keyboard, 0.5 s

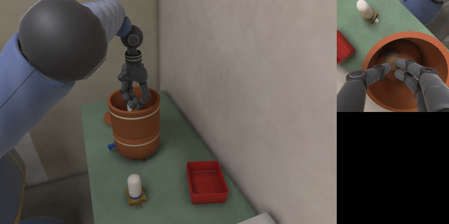R -122 486 784, 0 100 1, -83 -1 56, 10, tips 0 -17 177, 15 16 178, -15 15 178. Base. Camera 761, 1 56 83, 100 -1 0

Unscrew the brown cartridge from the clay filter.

> a1 w1 e49
